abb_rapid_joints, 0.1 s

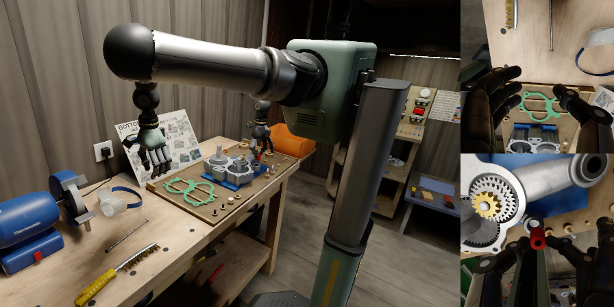R joints 92 39 -115 128 -70 -13 -83, 368 -169 138, -1 -1 -100, -18 -98 1, 18, tips 0 -18 145, 23 84 143, 0 18 146, -23 80 144. L joints 113 66 -121 115 -78 5 -43, 451 372 231, -1 0 -100, 100 -1 -1, 42, tips 0 31 144, 23 -30 146, 0 -29 146, -23 -29 146. Torso joints 917. Base. Camera -198 833 632, 54 -74 -40, -80 -60 4
T_ROB_R: MoveAbsJ [92.3,38.6,-115.4,127.9,-70.1,-12.6,-83.0], vmax, fine, tool0;
T_ROB_R: g_MoveTo 18.1;
T_ROB_R: Set_thumb [0.0,-17.8,144.6];
T_ROB_R: Set_index [23.0,83.6,143.0];
T_ROB_R: Set_middle [0.0,18.0,146.0];
T_ROB_R: Set_ring [-23.0,79.6,144.3];
T_ROB_L: MoveAbsJ [112.9,65.7,-120.7,114.7,-77.5,4.5,-43.4], vmax, fine, tool0;
T_ROB_L: g_MoveTo 42.0;
T_ROB_L: Set_thumb [0.0,30.8,144.5];
T_ROB_L: Set_index [23.0,-29.6,146.3];
T_ROB_L: Set_middle [0.0,-29.0,146.3];
T_ROB_L: Set_ring [-23.0,-29.3,146.5];
Set_torso [917.3];
Set_base [0.0,0.0,0.0];

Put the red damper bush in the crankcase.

T_ROB_R: MoveAbsJ [90.4,37.7,-115.9,125.9,-68.8,-14.2,-84.3], vmax, fine, tool0;
T_ROB_R: g_MoveTo 3.5;
T_ROB_R: Set_thumb [0.0,-7.6,140.9];
T_ROB_R: Set_index [23.0,82.6,143.0];
T_ROB_R: Set_middle [0.0,3.1,140.9];
T_ROB_R: Set_ring [-23.0,77.3,145.5];
T_ROB_L: MoveAbsJ [112.9,65.7,-120.7,114.6,-77.5,4.6,-43.4], vmax, fine, tool0;
T_ROB_L: g_MoveTo 42.1;
T_ROB_L: Set_thumb [0.0,31.5,144.4];
T_ROB_L: Set_index [23.0,-29.4,146.2];
T_ROB_L: Set_middle [0.0,-28.7,146.2];
T_ROB_L: Set_ring [-23.0,-29.1,146.5];
Set_base [-0.1,-0.1,0.0];
